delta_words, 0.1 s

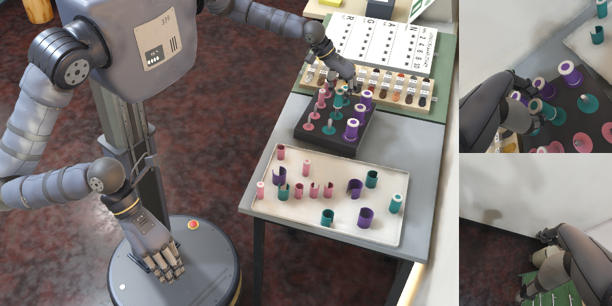R -174 952 617, 0 100 0, 74 0 -67, 96, tips 15 -12 123, 21 106 124, 4 106 125, -13 107 122, -28 104 102. L 328 1088 1312, 2 100 -3, -93 3 36, 22, tips 15 -29 124, 23 -66 125, 7 -65 126, -10 -42 56, -22 -42 51. Base. Camera 1234, -2 72 69, 100 3 0

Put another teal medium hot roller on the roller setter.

R right 0 L down 16 close 15t500489497i499505498m499506498r500500501l500500500 B500500500
